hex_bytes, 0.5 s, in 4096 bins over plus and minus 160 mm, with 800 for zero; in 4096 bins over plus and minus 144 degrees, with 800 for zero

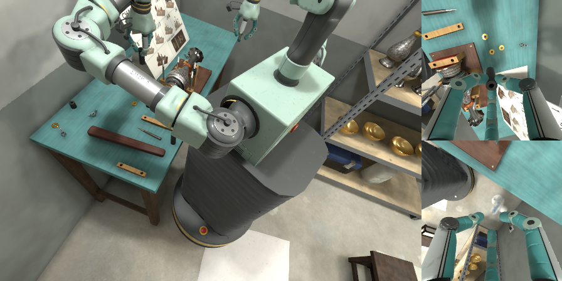R 234 491 912, 0 100 0, 33 0 95, 33, tips 0 -25 146, 22 12 146, -22 12 146. L -173 496 697, -10 99 3, -99 -10 4, 14, tips 0 15 145, 13 -8 146, -14 -7 146. Base. Camera 1522, 15 83 54, 98 -18 0

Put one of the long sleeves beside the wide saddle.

800800800800800800C328008008008008008008008008006ED5366D58077F6891FFF800800800800800800800800800800800800
